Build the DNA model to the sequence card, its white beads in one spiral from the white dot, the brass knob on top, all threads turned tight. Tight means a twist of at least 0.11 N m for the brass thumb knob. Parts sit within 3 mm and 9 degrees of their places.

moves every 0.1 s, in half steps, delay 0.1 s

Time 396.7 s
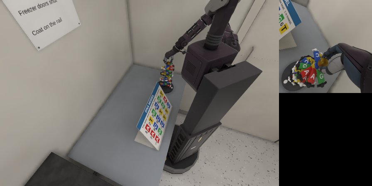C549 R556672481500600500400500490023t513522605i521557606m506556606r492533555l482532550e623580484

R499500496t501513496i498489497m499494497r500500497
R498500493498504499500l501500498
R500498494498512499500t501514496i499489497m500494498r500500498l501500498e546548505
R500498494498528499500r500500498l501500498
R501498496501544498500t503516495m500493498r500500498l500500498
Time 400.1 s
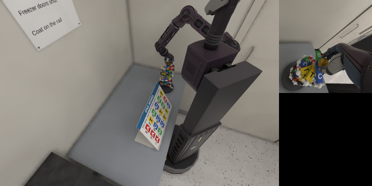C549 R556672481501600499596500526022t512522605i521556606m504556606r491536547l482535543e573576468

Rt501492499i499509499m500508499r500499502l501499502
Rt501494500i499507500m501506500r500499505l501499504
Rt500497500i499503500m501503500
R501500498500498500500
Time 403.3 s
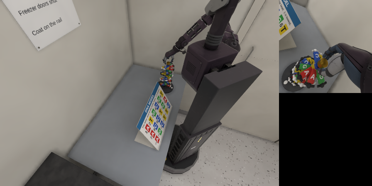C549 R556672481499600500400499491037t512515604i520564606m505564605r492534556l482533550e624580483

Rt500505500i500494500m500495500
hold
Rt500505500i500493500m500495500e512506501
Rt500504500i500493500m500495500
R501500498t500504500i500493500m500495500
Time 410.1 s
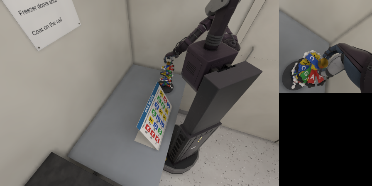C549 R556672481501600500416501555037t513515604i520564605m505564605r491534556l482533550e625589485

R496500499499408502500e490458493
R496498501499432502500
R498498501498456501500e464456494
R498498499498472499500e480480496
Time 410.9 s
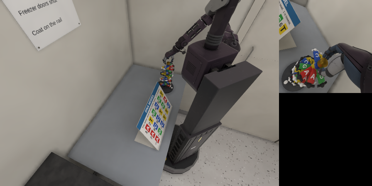C549 R556672481500600500400500492037t513515604i520564605m505564605r491534556l482533550e624580484

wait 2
Rt500503500i500497500m500496500
Rt500505500i500496500m500495500
Ri500496500m500495500
Rt500504500i500496500m500495500
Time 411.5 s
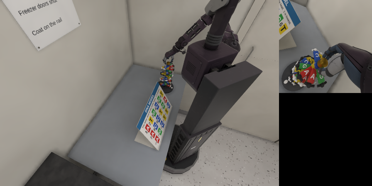C549 R556672481500600500400500491032t513517604i520561605m505561605r491534556l482533550e623580484

Rt500504500i500496500m500495500
Rt500504500i500496500m500494500
Rt500499500i500496500m500494500
Ri500496500m500499499
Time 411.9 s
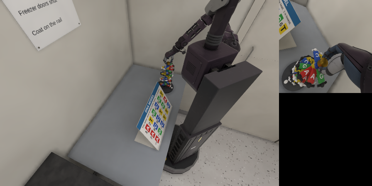C549 R556672481500600500400500491024t513520605i520557605m505555606r491534556l482533550e623580484

Rt501506498i500498499m500497498
Rt501515497i499496499m500495497r500500498l501500498
Rt501516496m500494497
R500500492498502499500t501514497m499494498r500500497
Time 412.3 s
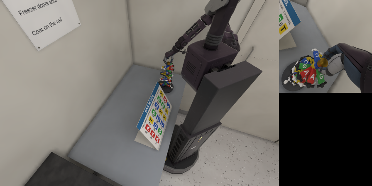C549 R555672481500600500400500491022t512521604i520556605m506554605r491534555l482533550e623580484

R498500491500510500500i499494498m499493498l500500498
R498500491500526500500t503513497r500500498
R501500496502544501500t505516496i499494498m500492497r500500498l500500498
R501500496500560500500t506518495m500491497r500500498l500500498
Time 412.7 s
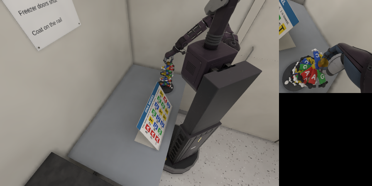C549 R556672481500600499400500499020t510522604i520555605m505554605r491534552l482533547e631587484

R499500498500572500500i499493498m500490496r500500498
R499500498502578501500t504517495i499492498r500500498l500501498
R497498497502578501500r500500498
R497498495502578501500e471534508
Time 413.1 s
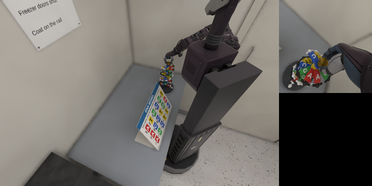C549 R556672481501600500410501543020t513523604i520556605m505554605r492534550l482534545e638603484

R497500495500578500500e453520511
R497500495500578500500t502517495m500491497r500501499l500501499e431498513
R495500494500578500500e410462515
R493500494500576500500
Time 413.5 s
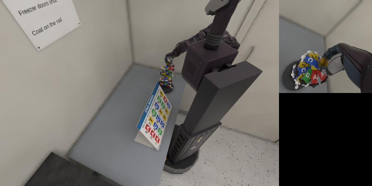C549 R556672481500600499444501583020t513523604i520556605m505554605r492534549l482534544e629608486

R495500496501578498500e364392495
R497498497502578499500m500491496r500501499e363396478
R497498497502580499500e380422469
R496498499501580498500e407454470
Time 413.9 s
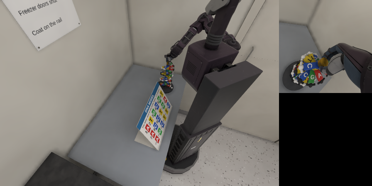C549 R556672481499600499493501600020t512523604i520556605m505554605r492535548l482535543e606591486

R496498499501580498500e421468470
R496498499500578500500e435480473
R496498499500578500500e449486476
R496498499500578500500e451486475
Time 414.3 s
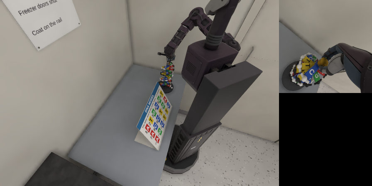C549 R556672481500600500545500589020t512523604i520556605m505554605r492536547l482535543e590583480

R497500497501578498500e445478467
R499500498501578498500e428458446
R498498499501580498500e426458439
R495496503500568500500e452478459
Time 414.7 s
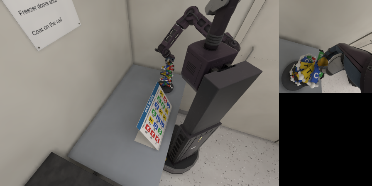C549 R556672480500600499584500554020t513522604i520555605m505553605r492536547l482535543e579579473

R495496503498538499500
hold
R498498501500502500500
hold
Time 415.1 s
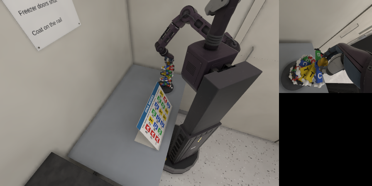C549 R556672481500600498597500526020t512523604i520556605m505554605r492536547l482535543e573576468

hold
Rt501510497i499495498m500494498
Rt500502500i500499500m500499500
R497498503t500498500i500502500m500502500
Rt500496500i500504500m500504500
Rt501493500i500508500m500509500r500500501l500499501
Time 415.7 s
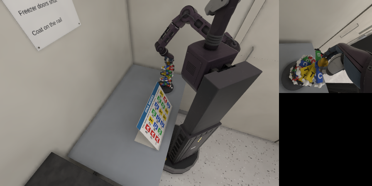C549 R555672481500600499597500526023t511521604i520557605m505556606r492536547l482535543e573576468

Rt501493500i500506500m500509499r500499504l500500502
Rt501496500m500506499r500499503l500499503
Rm500501500r500499506l501498503
R501498496502496501500r500499504l501498504
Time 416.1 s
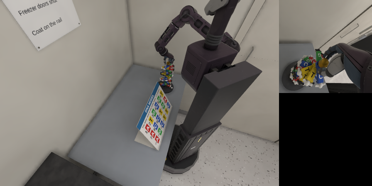C549 R555672481500600499597500526037t512515604i520564605m505565605r492535551l481534545e573576468

R501498496502482501500r500499504e504496501
R501500498502466501500r500500502l500500502e510498507
R501500498502448499500l500500502e522504517
R501500498502432501500e536510527
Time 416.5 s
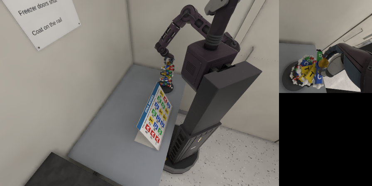C549 R555672481500600500591500541037t513515604i520564605m505564606r492534555l482533549e574576469

R501500498500416500500e553514539
R501498498500406500500e549506531
R499498498500402500500
R497500497500400500500e559504528
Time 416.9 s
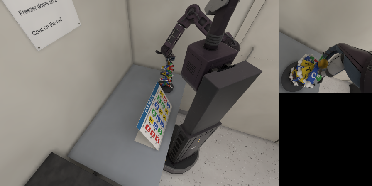C549 R556672481500600500553500585037t513515604i520564605m505564606r492534555l482533550e582578475

R497500497500400500500e591526546
R500500500501400502500
R502500501501402502500e597516531
R501500498500400500500e615526528
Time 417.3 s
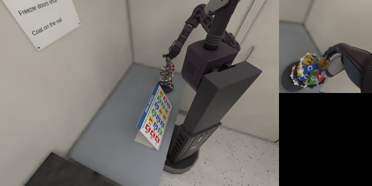C549 R555672481500600500486500599037t513515604i520564605m505564606r492534555l482533550e596580481

R499500498500400500500e631538524
R500500500500398500500e634544512
R502498501500400500500e616536501
R500500500500400500500e581518495
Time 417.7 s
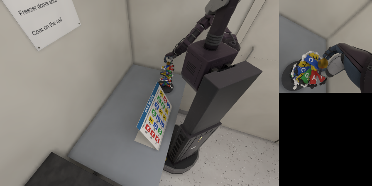C549 R556672481501600500426501567037t513515604i520564605m505564606r492534555l482533550e620586485

R498500499499400502500e538488492
R496500499499410502500e494458492
R496498501499436502500e467450492
R498498501498456499500e466462494
